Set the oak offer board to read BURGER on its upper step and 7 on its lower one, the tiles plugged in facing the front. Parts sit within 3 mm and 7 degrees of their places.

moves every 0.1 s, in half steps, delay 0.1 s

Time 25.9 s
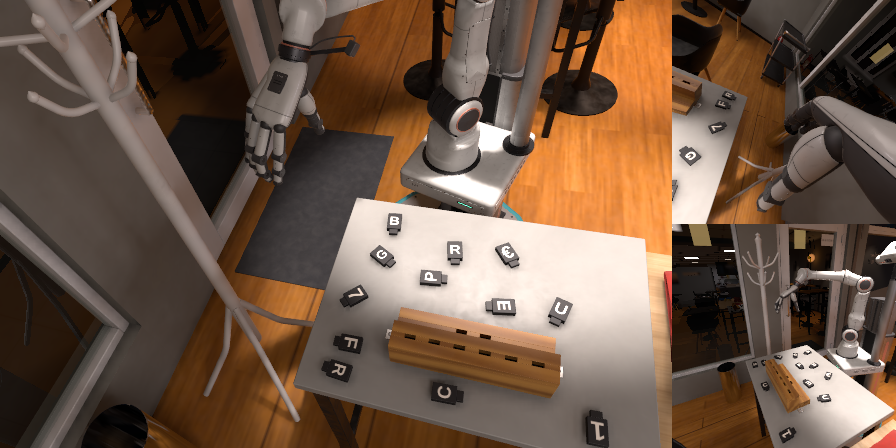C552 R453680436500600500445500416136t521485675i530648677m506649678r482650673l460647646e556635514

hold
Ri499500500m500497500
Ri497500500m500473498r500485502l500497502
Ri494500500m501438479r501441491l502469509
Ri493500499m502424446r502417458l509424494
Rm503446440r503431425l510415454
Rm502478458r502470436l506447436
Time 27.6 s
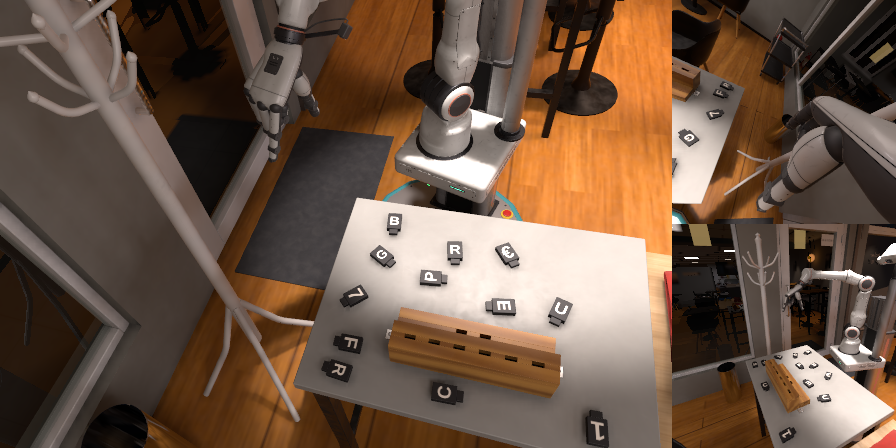C552 R448680457500600500445500416097t521484675i522643678m509562606r486557594l470555586e551635536

B490490500
hold
hold
hold
hold
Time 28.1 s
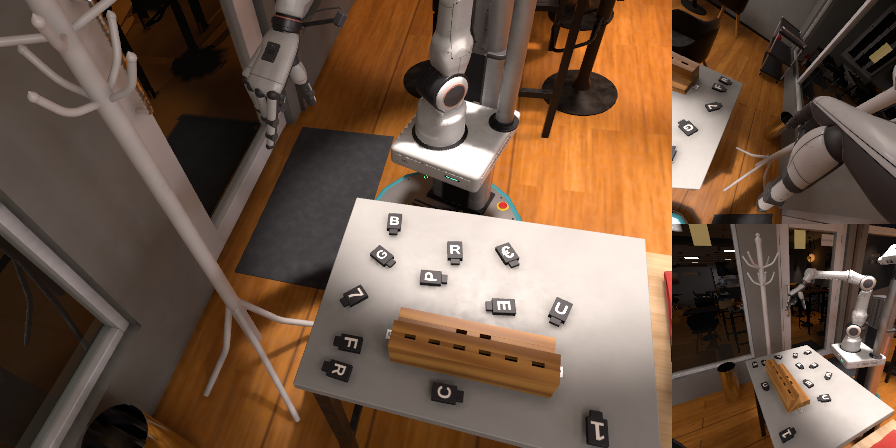C552 R447680461500600500445500416097t521484675i522643678m509562606r486557594l470555585e551635540

hold
hold
R504504500500502500500t500502501i499500500
R510512498502506498500t500507501i500494500
R520522493504514496500t500511501i500490500
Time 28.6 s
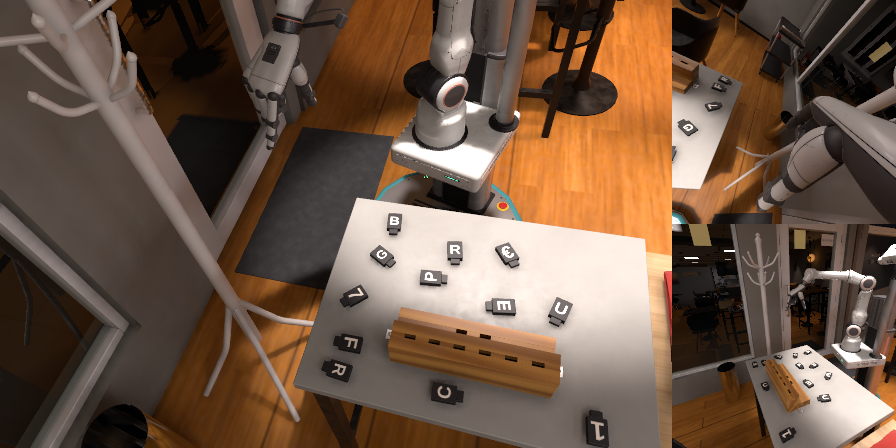C552 R448681461501600500443501418094t521486676i521641678m509562606r486557594l470555585e551635540

R530532489506520494500t500514501i500489500
R540544487508524494500i500490500
R548556485508528496500i500489500
R553564481508534496500t500503498i500490499
R559570480506538496500t500508500i500490500
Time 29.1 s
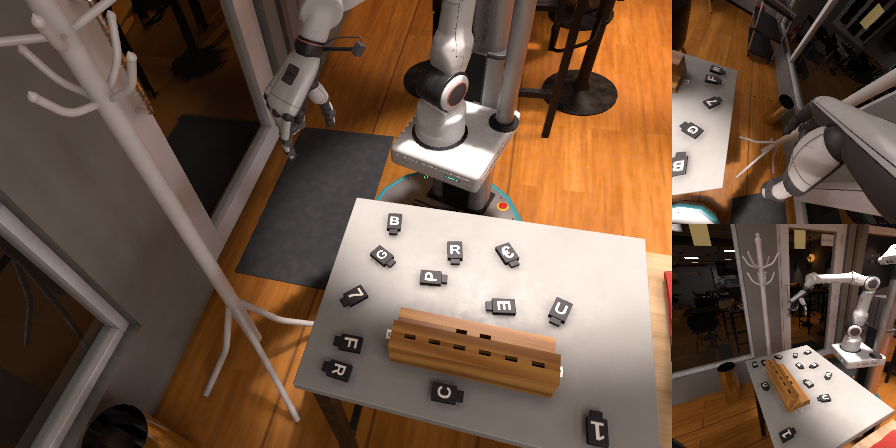C552 R460695458508600506424510435069t522501677i522622678m509562606r486557594l470555585e555636546

R561572480504538496500t500511500i500488500
R564574482502538496500t500511500i500488500
R564576482502536498500t500510500i500488500
R562576482500536500500t500510500i500495500
R564576482498538502500t500510500i500495500
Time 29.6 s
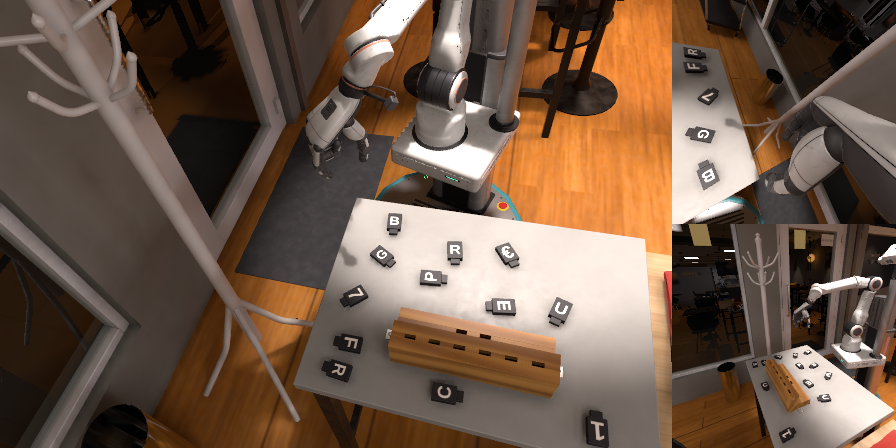C552 R478716453511599505407512467045t522518677i522605678m509562606r486557594l470555585e553637553

R564576486496538504500t500510500i500496500
R564576486494536504500t500510500
R564578486494536506500t500505499i500492499m500500499r500500499l500500499
R562574488492534506500t500501500i500499500r499500500
R554564491492528506500t500502500i500498500
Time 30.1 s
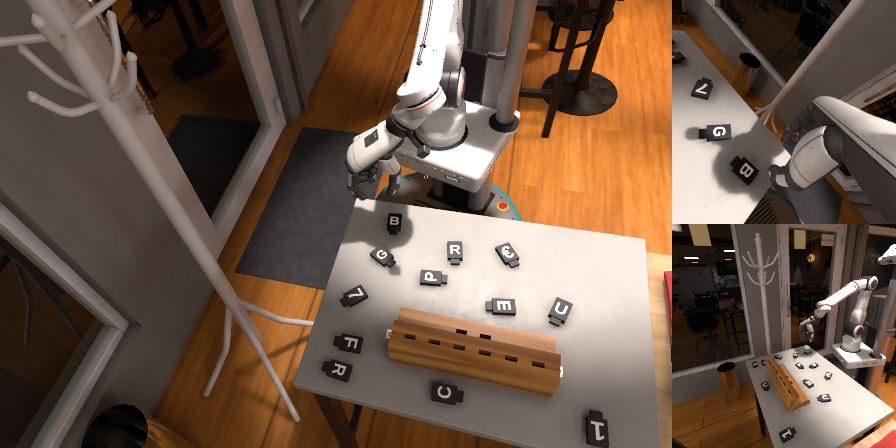C552 R495737448504600497400504500030t522529676i522599678m509562605r486557594l470555584e546636550

R544552495492522504500t500510499i500493499m500500498r500501497l501500498
R534542495494518504500t500502500i499502500m500500501r500501500l501500500
R522526497496512502500r500500501
R514516500498506500500
R504506502498502500500
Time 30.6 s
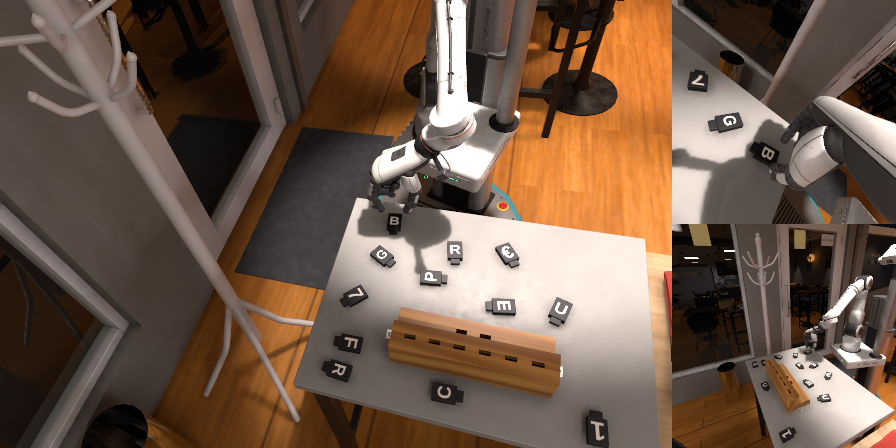C552 R503747447498600492401500515028t521532677i521601678m509562606r486557594l470555584e543635544

hold
R500498500500500498500
R500498500
hold
hold
R498510504
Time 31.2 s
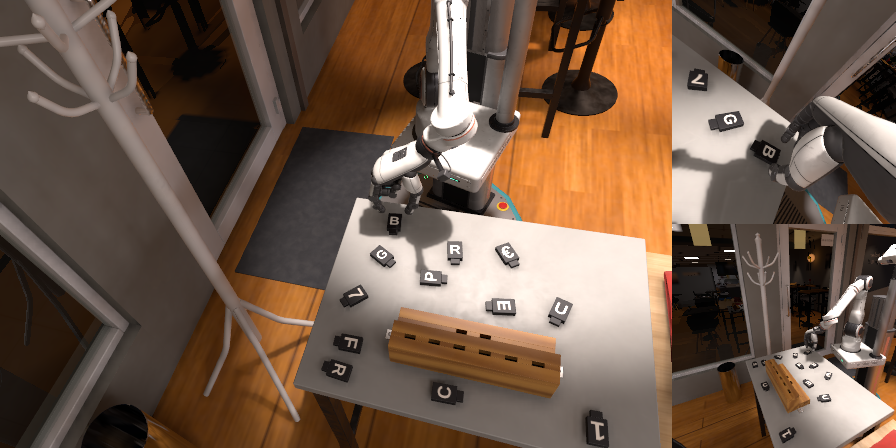C552 R503748447499600491401500515029t521531677i521602678m509562606r486557594l470555584e543635543

R498520506502502502500
R498524504
R500522500t500503500i500497500
R500518502t500505500i500495500
R500510502t500505500i500495500
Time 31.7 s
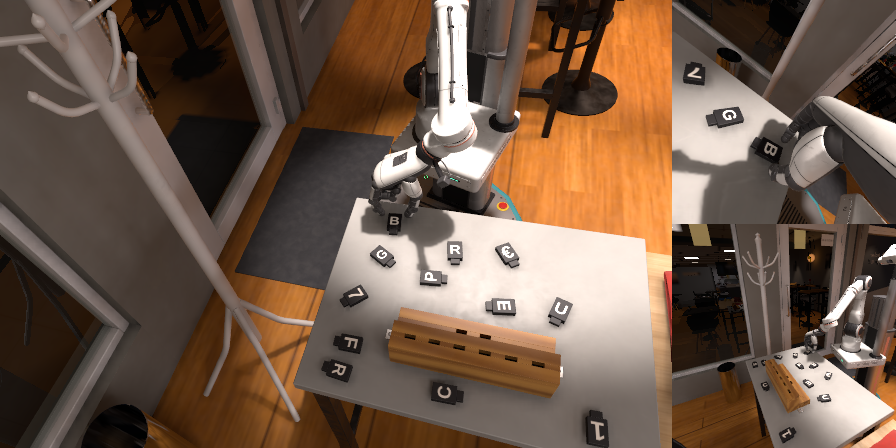C552 R503753448498600493401499516028t521532677i521601678m509562606r486557594l470555584e543634540

R500504502t500505499i500495499m500500499r500500499
Rt500501500i500498500m500501500r500501500
Rt500504499i500495499m500500499r500500499
Rt501508498i501491498m500500496r500500496l500500497
Rt501516496i502483496m500500495l501500496
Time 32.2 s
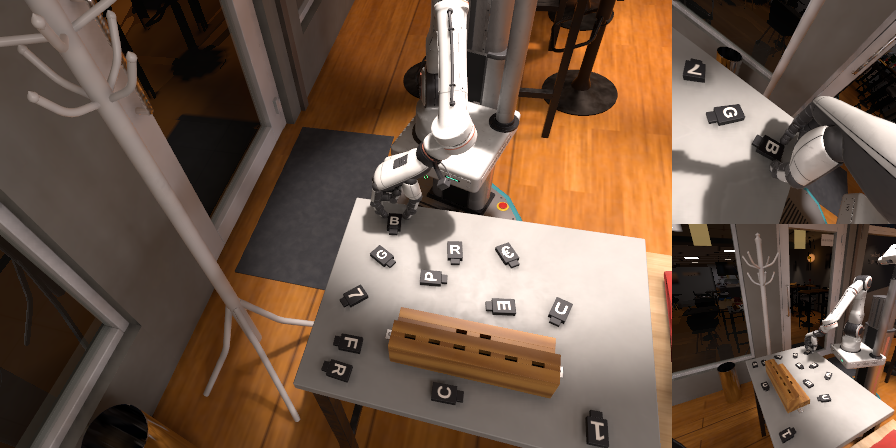C552 R503754448498600492401499516018t522538676i522594678m509562604r486557593l470555584e543634539

R498498500t502522494i503479494m500500495r500500496
R498492500m500500495r500500496l501501496
R498484500t502523494i503480494m500500496r500500496
R500476502i503479494m500500496r500501496l501501497
R500472502m500500496r500501496l500501497
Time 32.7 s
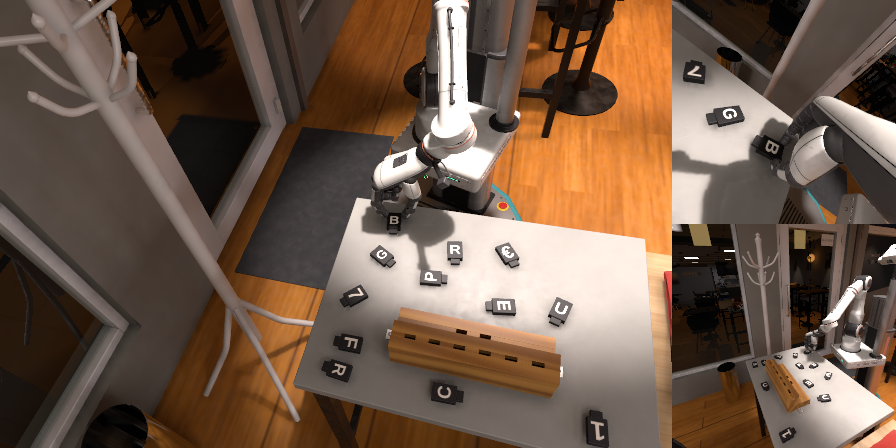C552 R503752448498600492401499516015t522541676i523592677m509562596r486557586l470557578e543634541

R500472500m500500496r500501496l500501497
R500474500t502521494m500500496r499501496l500501497
hold
R498496502m500502498r499502498l500501498
hold
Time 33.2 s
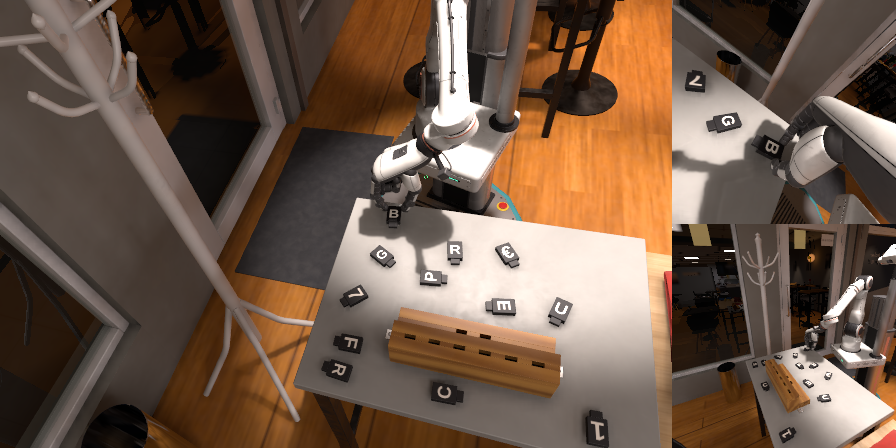C552 R503746448498600492401499516015t522541676i523592678m509562591r486558581l469558574e543635544

hold
R504498496498502496500m500501499r500502499l500501499
R508496488494508492500
R511492478490514484500
R517488468487520476500
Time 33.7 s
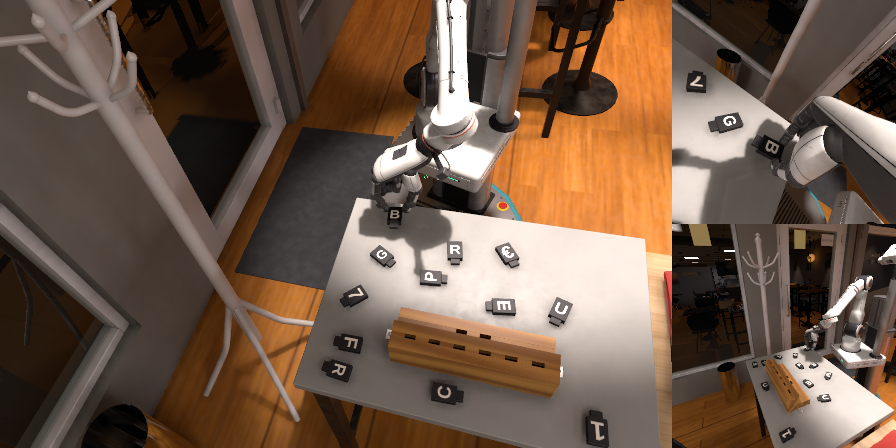C552 R505746445502599489402504520016t522541676i523592678m509564589r486561580l469560572e543634543

R525484455483528468500
R534482441477534461500
R538480433475538453500
R542478427475542447500
R544480427474542445500
